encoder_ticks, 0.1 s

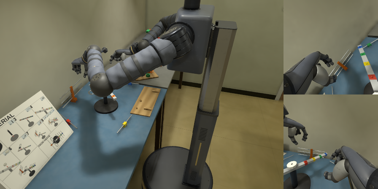R joints 63 51 -98 127 -6 -62 121, 504 -93 237, 37 44 -82, 93 -17 33, 29, tips 15 17 124, 15 77 125, 6 44 75, -10 40 66, -22 39 60. L joints 59 36 -69 99 29 -62 48, 627 103 243, 20 -1 -98, -94 29 -20, 34, tips 15 -23 125, 24 -71 126, 7 -73 125, -10 -40 66, -22 -39 60. Torso joints 830. Camera -51 993 792, 27 -79 -55, -95 -32 0
2770,2627,936,3494,1976,1340,3422,29,15,17,124,15,77,125,6,44,75,-10,40,66,-22,39,60,2717,2452,1265,3177,2383,1348,2592,34,15,-23,125,24,-71,126,7,-73,125,-10,-40,66,-22,-39,60,830

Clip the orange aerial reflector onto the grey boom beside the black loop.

2770,2627,935,3493,1976,1340,3422,29,15,16,124,15,77,125,6,44,75,-10,40,66,-21,39,59,2694,2436,1296,3100,2423,1416,2610,29,15,-27,123,23,-67,125,7,-69,125,-10,-41,65,-21,-39,59,830
